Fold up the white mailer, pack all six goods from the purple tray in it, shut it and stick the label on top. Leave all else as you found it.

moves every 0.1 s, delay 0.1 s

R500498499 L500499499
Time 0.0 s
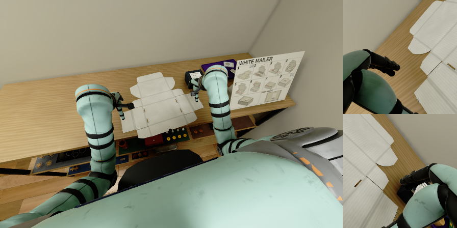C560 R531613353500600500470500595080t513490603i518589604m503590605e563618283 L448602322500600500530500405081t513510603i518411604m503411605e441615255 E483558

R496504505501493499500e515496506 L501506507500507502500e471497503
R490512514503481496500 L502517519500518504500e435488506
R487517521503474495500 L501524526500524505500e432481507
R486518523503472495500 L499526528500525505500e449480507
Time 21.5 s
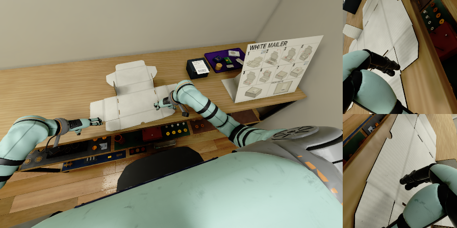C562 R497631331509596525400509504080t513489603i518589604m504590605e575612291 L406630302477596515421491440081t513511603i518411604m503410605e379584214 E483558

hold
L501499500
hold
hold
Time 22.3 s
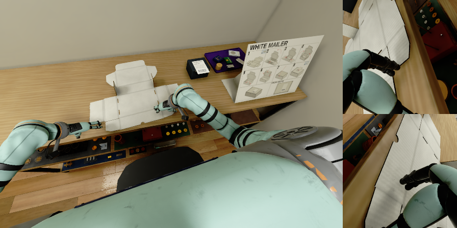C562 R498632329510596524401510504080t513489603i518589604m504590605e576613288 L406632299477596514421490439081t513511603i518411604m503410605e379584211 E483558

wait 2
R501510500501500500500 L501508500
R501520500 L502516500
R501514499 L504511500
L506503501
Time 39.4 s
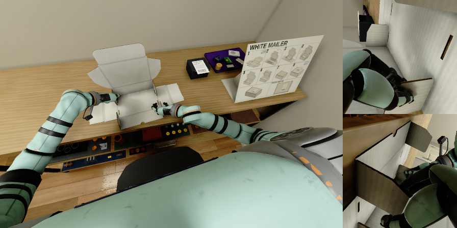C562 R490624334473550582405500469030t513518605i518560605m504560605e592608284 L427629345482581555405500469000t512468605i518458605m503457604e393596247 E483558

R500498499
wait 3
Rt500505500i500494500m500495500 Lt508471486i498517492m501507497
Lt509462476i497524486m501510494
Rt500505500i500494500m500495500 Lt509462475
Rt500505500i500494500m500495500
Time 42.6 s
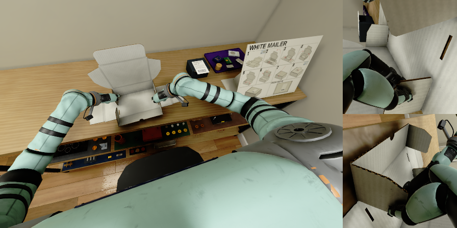C562 R487624342487591540405500468000t511533604i517542605m502543604e584593312 L427629346483581555405500469000t512466604i517457606m503457604e393597247 E483558

R498507511481500494500
R499507510481500494500
R499507510481500493500
R498508509481500493500
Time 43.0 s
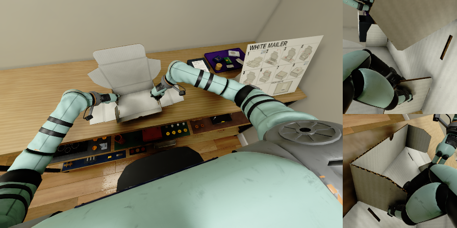C562 R486625345495599513405500469000t511533604i517542605m502543604e577586320 L427629346483582555405500469000t512466604i517457606m503457604e393597247 E483558

R498508508481500493500
R498508508482500494500
R499510509484500495500
R498513510487500495500
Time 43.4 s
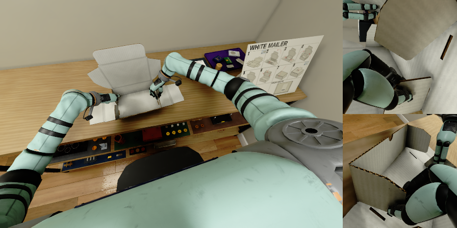C562 R485627349504599486405500469000t512533604i517542605m502543604e566582325 L427629345483582555405500469000t512466604i517457606m503457604e393597246 E483558

R498516509492500496500
R498517508
R500514505501500500500 L500502500505500502500
R501508501505500501500 L501503499514500505500
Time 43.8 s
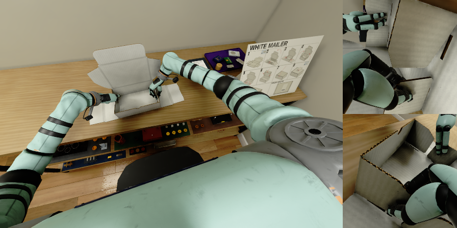C562 R484633353508597476405500469000t512533604i518542605m501543605e556581326 L427629345482581556405500469000t512466604i517457606m503457604e393597246 E483558

R501504499507500502500 L501504498519500507500
R502502499508500502500t505534479m503489493 L501504498521500507500
R502502499508500502500 L501504498523499508500
R502502498508499502500 L500505497523499508500e517518476
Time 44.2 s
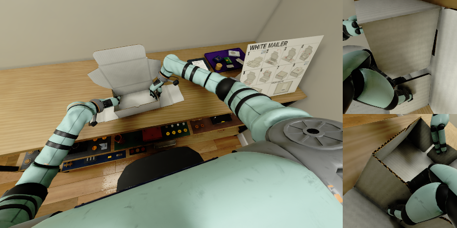C562 R483634353505599485405500469000t512533604i518542605m502543605e558582325 L427629345476559577405500469000t512466604i518457606m503457604e397603237 E483558

R502502498506499502500 L500504497517500506500
L500503498509500504500
Lt506465478m501511494
R500501499501500500500
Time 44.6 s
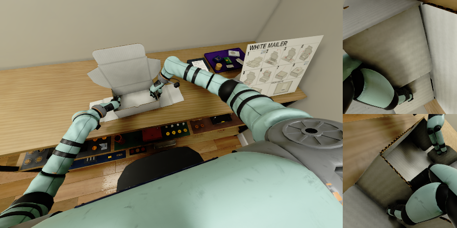C562 R483634353503600491405500469000t512533604i518542605m502543605e561584324 L427629345472544586405500469000t513466604i518457606m503457604e400607231 E483558

hold
R501501499
Rt504531482i497478488
Rt503528485i498483491m502492495
Rt501511497i500502500m501502499
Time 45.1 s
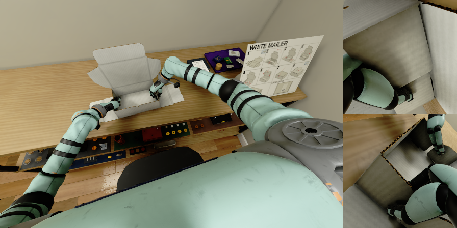C562 R483634353503600491405500469000t512533604i518542606m502543605e562584324 L427629345472544585405500469000t513466604i518457606m506456605e401607231 E483558

Rt498478503i501529502m499526502
Rt499447494i502556493m498551496
Rt500438486i500560483m500559487
Rt501458486m503540486
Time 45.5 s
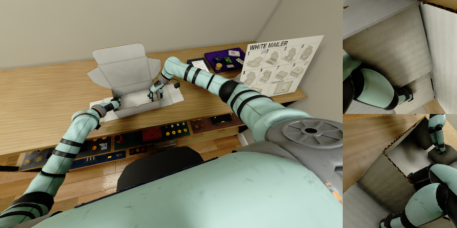C562 R484635353503600492405500469065t511502606i520582606m500579606e562584324 L427629345472544585405500469000t513466604i518457606m506457605e400607231 E483558

Rt501478486i498517488
Rt501492493i499506495m502508494
hold
R500487499t501498498
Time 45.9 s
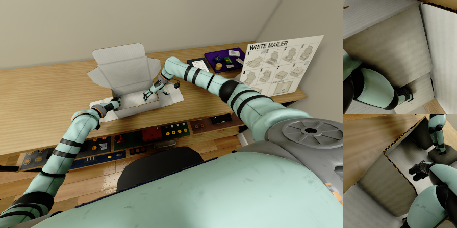C562 R484635353503600492405500469080t512470590i518609590m503609592e562584324 L427629345472544585405500469000t513466604i518457606m506457605e400607231 E483558

R500469499
R501461499
R503461500500501500500
R514469503501504499500
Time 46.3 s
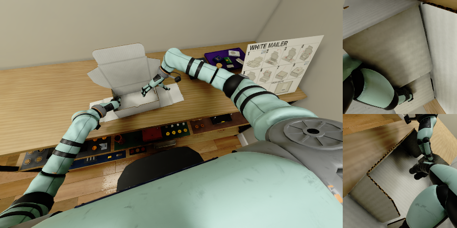C562 R484622353503600493405500469080t513469589i518610590m503611591e564579326 L427629345472544585405500469000t513466604i518457606m506457605e400607231 E483558

R529481506503508498500
R543493510504511497500
R554503513505514496500
R558507514506516496500
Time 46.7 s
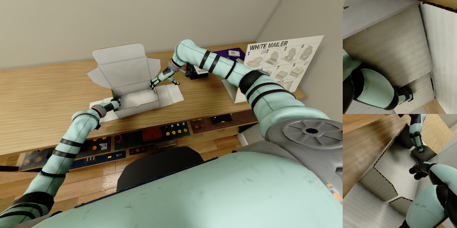C562 R499616357505600498402505483080t513469589i518610590m503611591e577574326 L427629345472544585405500469000t513466604i518457606m506457605e401608231 E483558

R559508514506516496500
R557509514506515496500
R554510513506514496500
R546513511505512496500
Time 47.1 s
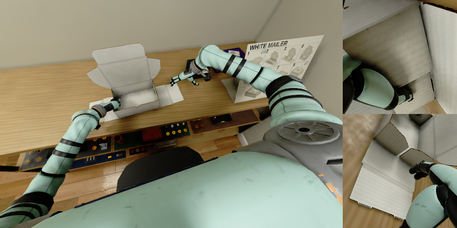C562 R525620364511599505401511508080t513469589i518610590m503611591e597572317 L426629345472544585405500469000t513466604i518457606m506457605e400607231 E483558

R534517508504510497500
R521522505503506498500e507511488
R509526502502503499500
R502520500
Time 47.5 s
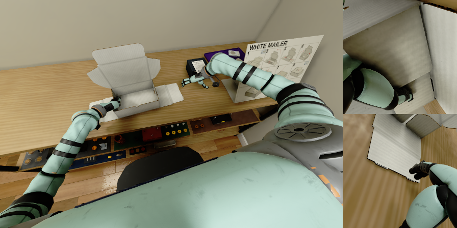C562 R539630367515598509403513521080t513469589i518610590m503611591e605573310 L426629345472544585405500469000t513466604i518457606m506457605e400607231 E483558

R500508499
hold
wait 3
R498498499
hold
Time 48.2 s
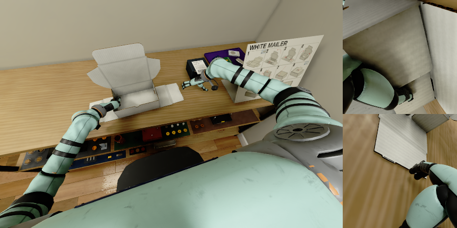C562 R539634367515598509403513522080t513469589i518610590m503611591e605576309 L426629345472544585405500469000t513466604i518457606m506457605e400607231 E483558

R498498499
hold
hold
R499499499
R499504500
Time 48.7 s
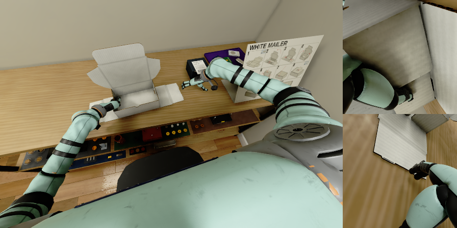C562 R539633367515598509403513522080t513469589i518610590m503611591e605576309 L426629345472544585405500469000t513466604i518457606m506457605e400607231 E483558

R499510500
R499512500
R499511500
R496507499
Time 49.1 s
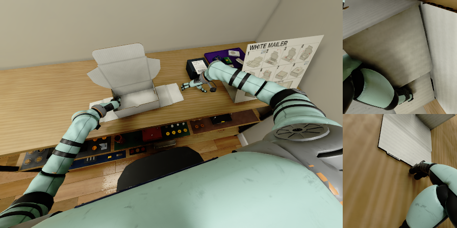C562 R539638368515598509403513521080t513469589i518610590m503611591e603578309 L426629345472544585405500469000t513466604i518457606m506457605e400607231 E483558

R494502497
R494502497499499499500
R494501497
R495497498m502500502
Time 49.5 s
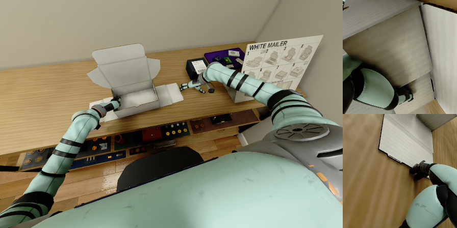C562 R537639368514599509403512521080t513469589i518610590m502611590e602580309 L426629345472544585405500469000t513466604i518457606m506457605e400607231 E483558

R497493498
R497488498i502502499
R496484498500500499500m500499500
R494482497i502504498m500500499
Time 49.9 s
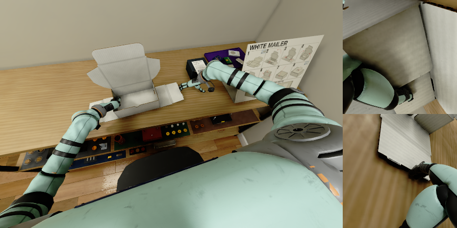C562 R536636367515598509403513521080t513469589i517608591m504611592e602578309 L426629345472544585405500469000t513466604i518457606m506457605e400607231 E483558

R492481496
R490481496i503505497
R488481496i500500499
R486483495i499499500
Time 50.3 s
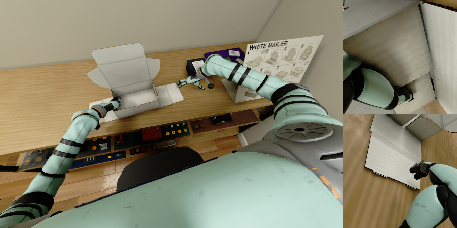C562 R533628366516598509403513521080t513469589i519612589m504611591e603575312 L426629345472544585405500469000t513466604i518457606m506457605e400607231 E483558

R485484494
R483486493
R484490494
R503499500
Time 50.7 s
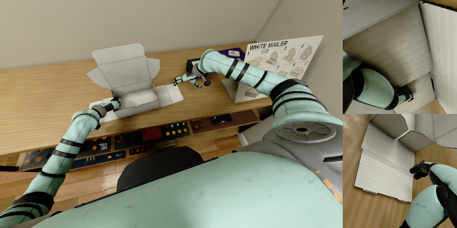C562 R526622364516598509403513521080t513469589i518611589m504611591e601572314 L426629345472544585405500469000t513466604i518457606m506457605e400607231 E483558

R523507507
R529515509
R525520508
R517523505
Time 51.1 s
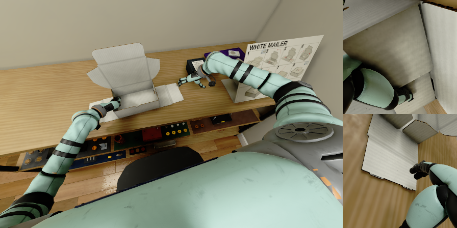C562 R535627366515598508403513521080t513469589i518611589m504611591e603573312 L426629345472544585405500469000t513466604i518457606m506457605e400608231 E483558

R510523503
R504513501
R500503499
R499499499
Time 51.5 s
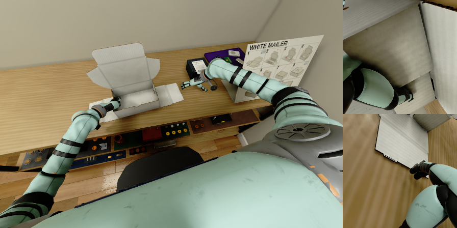C562 R539635368515598508403513521080t513469589i517611589m504611591e604576310 L426629345472544585405500469000t513466604i518457606m506457605e400607231 E483558

hold
R499500499
R499507500
R498513500
R496509499
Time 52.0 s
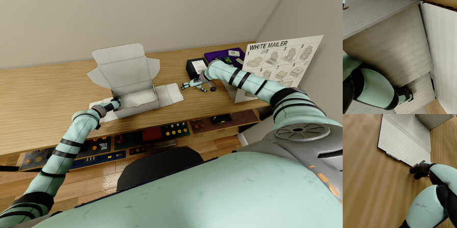C562 R539638368515598508403513521080t513469589i517611589m504611591e603577309 L426629345472544585405500469000t513466604i518457606m506457605e400607231 E483558

R494503497
R492502496
R493501497
R495498498m501499502
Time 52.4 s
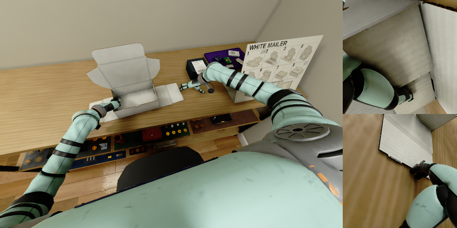C562 R536639368514599509403512521080t513469589i517610590m503611590e602579310 L426629345472544585405500469000t513466604i518457606m506457605e400607231 E483558

R496494498i502501500
R496488498
R496484498i503503498
R494482497i504504497
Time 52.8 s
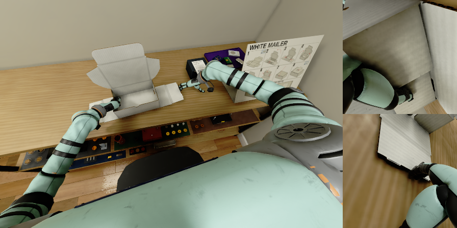C562 R535636367515598509403513521080t513469589i516607592m503610591e602578310 L426629345472544585405500469000t513466604i518457606m506457605e400607231 E483558

R492481496m500500499
R489480495500499500500i505506496
R486480494i505508495
R485482495i501503498
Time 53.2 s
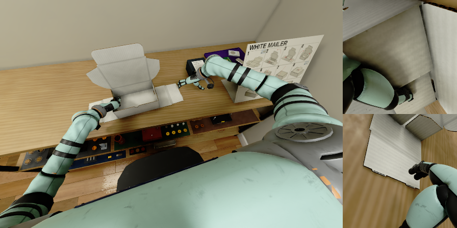C562 R532629366515598509403513521080t513469589i519610589m503610591e602575312 L426629345472544585405500469000t513466604i518457606m506457605e400607231 E483558

R485484495i498499501
R483486494
R485490494
R503498500
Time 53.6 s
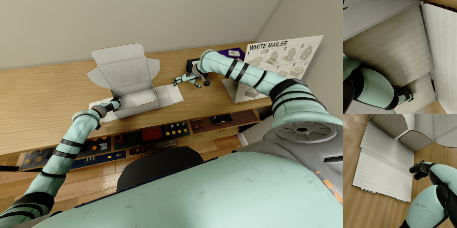C562 R525623364515598509403513521080t513469589i518611589m503610591e601572315 L427629345472544585405500469000t513466604i518457606m506457605e400608231 E483558

R522507507
R528514509
R526520509
R518523506
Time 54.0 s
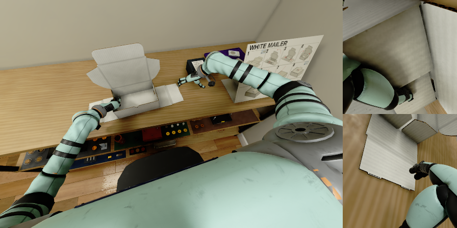C562 R534627367515598509403513521080t513469589i518611590m503610591e603572312 L426629345472544585405500469000t513466604i518457606m506457605e400608231 E483558

R510523503
R504514501
hold
hold
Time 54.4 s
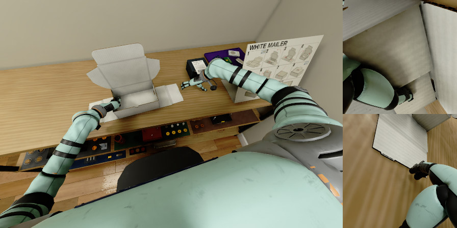C562 R538635368515598509403513521080t513469589i518611590m503610591e603576310 L427629345472544585405500469000t513466604i518457606m506457605e400608231 E483558

hold
R499507497e499508497
R499514495500501500500e498512495
R497510496
R494503496
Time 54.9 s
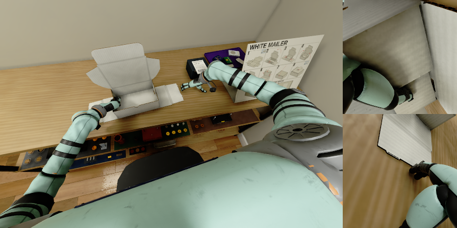C562 R538638367515598509403513521080t513469589i518611590m503610590e603579309 L427628345472544585405500469000t513466604i518457606m506457605e400608231 E483558

R493502497i500499500
R494501498m502500502
R496497498
R497493498
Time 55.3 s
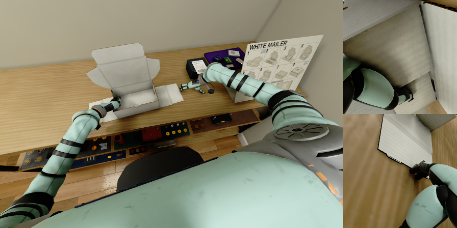C562 R536639367514599509403512522080t513469589i517610590m502611590e602580309 L426629345472544586405500469000t513466604i518457606m506457605e400608231 E483558

R497488499
R496484499
R495482498i501502499m500500499
R493481497i502503498
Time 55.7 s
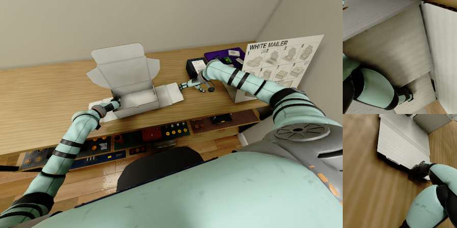C562 R535635366515598509403513522080t513469589i517608591m504611592e603577310 L427629345472544586405500469000t513466604i518457606m506457605e400608231 E483558

R490481496i502504497
R487481495i503505497
R484482494i504507496
R481484493i505509495
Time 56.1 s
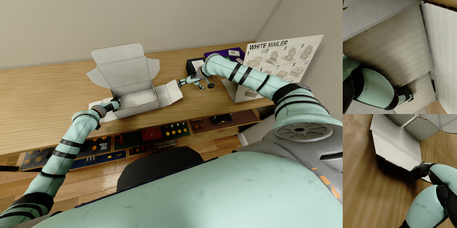C562 R532627365515598509403513522080t513469589i515605592m504611591e603574312 L426629345472543586405500469000t513466604i518457606m506457605e400608231 E483558

R479487493i505509494
R483491495i503504497
R502499501i499498501
R522508507i498497502
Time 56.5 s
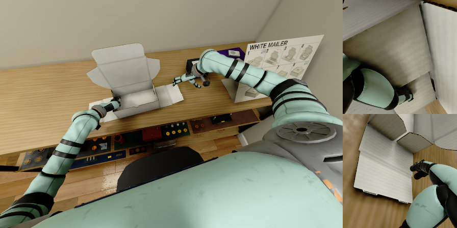C562 R525622363515598509403513522080t513469589i520614587m504611591e601572315 L427629345472544586405500469000t513466604i518457606m506457605e401608231 E483558

R529516508
R526520508
R517523506
R509523503
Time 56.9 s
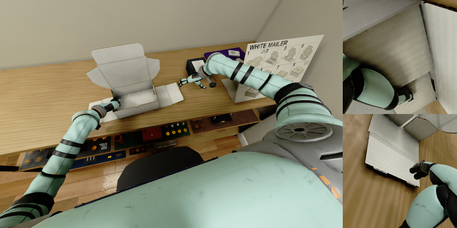C562 R535628366515599508403513521080t513469589i518611589m504611591e604574311 L426629345472543586405500469000t513466604i518457606m506457605e400608231 E483558

R504514501
hold
R499499499
hold
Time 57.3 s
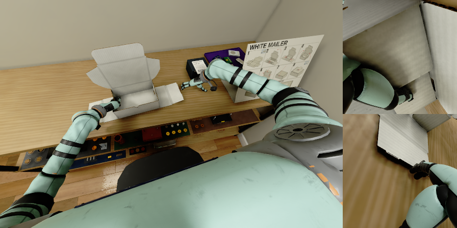C562 R538635367515598508403513521080t513469589i518611589m504611591e604577309 L427629345472543586405500469000t513466604i518457606m506457605e400608231 E483558

R499500499
R499507499
R499514498
R497510497
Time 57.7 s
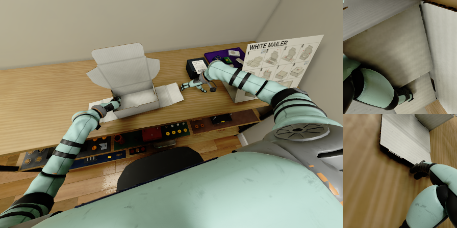C562 R538638367515598509403513521080t513469589i518611589m504611591e604577309 L427629345472543586405500469000t513466604i518457606m506457605e400608231 E483558

R495503497501500499500
R493502497i500499501
R493501497m501500502
R495498498
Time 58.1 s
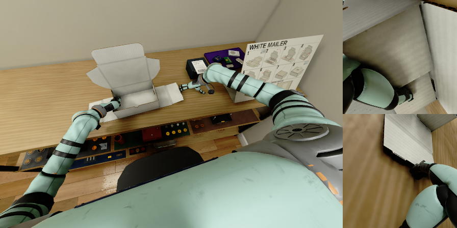C562 R536639366514598510403512522080t513469589i518610589m502611590e603579309 L426629345472543586405500469000t513466604i518457606m506457605e400608231 E483558

R497494499
R497489499m502499501
R496484499m501499500
R494482498i501501499
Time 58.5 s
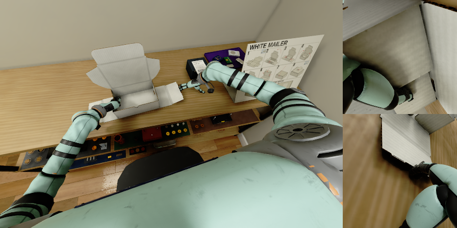C562 R535636366516598509403513522080t513469589i517609591m504611591e603578309 L427629345472543586405500469000t513466604i518457606m506457605e400608231 E483558

R493481497i502502498m499500499
R491481496
R488481496
R485483495i502503498
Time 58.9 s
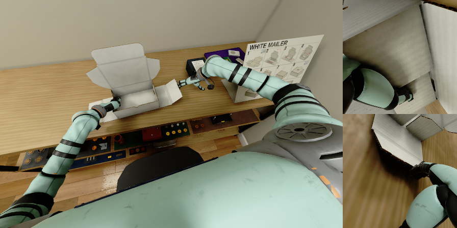C562 R532628365516598509403513522080t513469589i517608591m503610591e603574311 L427629345472543586405500469000t513466604i518457606m506457605e400608231 E483558

R483485494i502504497
R481487493i503504497
R483490494i503504497
R501499500i503504498
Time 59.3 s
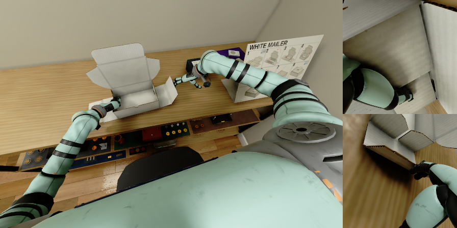C562 R526622362516598509403513522080t513469589i517610589m503610591e601572314 L426629345472543586405500469000t513466604i518457606m506457605e400608231 E483558

R521508507
R528515509
R526520508i501500500
R518523505i500499500
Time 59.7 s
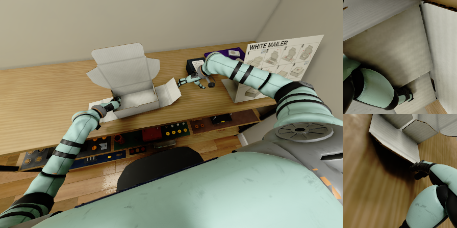C562 R534627365516598509403513522080t513469589i520613588m503610591e604572312 L427629345472543586405500469000t513466604i518457606m506457605e400608231 E483558

R510523503i499498501
R504514501i498498501
hold
hold
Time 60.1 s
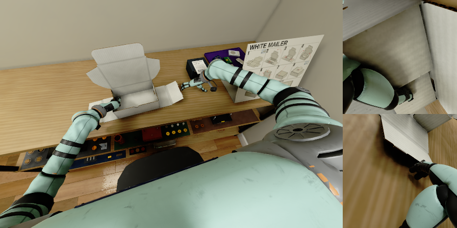C562 R538635367516598509403513521080t513469589i519611589m503610591e605576309 L427629345472543586405500469000t513466604i518457606m506457605e400608231 E483558

hold
R492497497
R485495495
R484490495499500500500e494502503
R486485495
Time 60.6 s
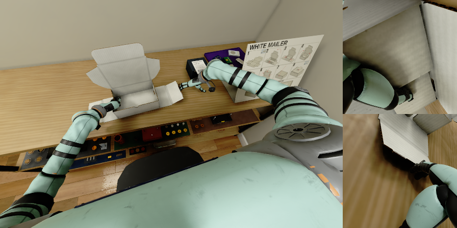C562 R535634366516598509403514522080t513469589i518610589m503610591e603576310 L427629345472543586405500469000t513466604i518457606m506457605e400608231 E483558

R485483495500500500500
R483485494i503504498
R483489494
R483495494i503504497
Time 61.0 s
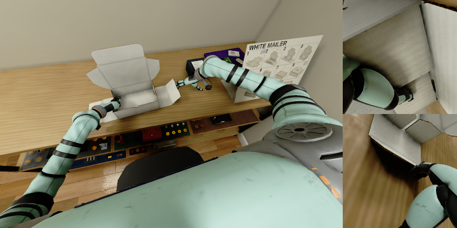C562 R529628364515598509403513522080t513469589i516608591m503610591e601576312 L426629345472543586405500469000t513466604i518457606m506457605e400608231 E483558

R484504495
R486510495i502502499
R488513496i500499501m501501500
R490514496i499498501
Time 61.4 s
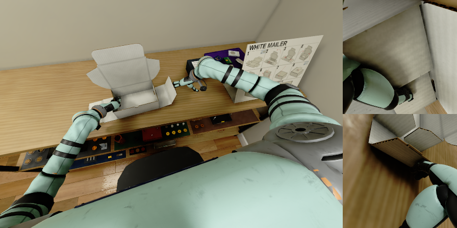C562 R523630362515598509403513522080t513469589i519612588m503610591e598578314 L427629345472544586405500469000t513466604i518457606m506457605e400608231 E483558

R494508497
hold
Rm502501500
hold
R498497499t500502503i500497503m501497503
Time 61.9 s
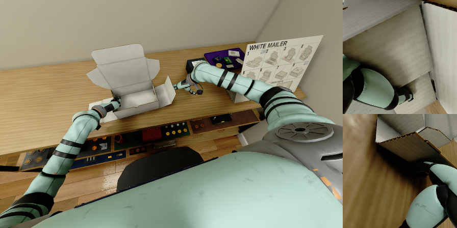C562 R521634361515598509403513522080t513469589i518610589m503611591e596580313 L426629345472543586405500469000t513466604i518457606m506457605e400608231 E483558

R495492500501497501500t500504504i500495504m500494504
R492486502502494502500t500504504i500496504m500494504
R490483502502493502500t500504503i500496504m500494504
R489482502502492502500i500496504m500495504
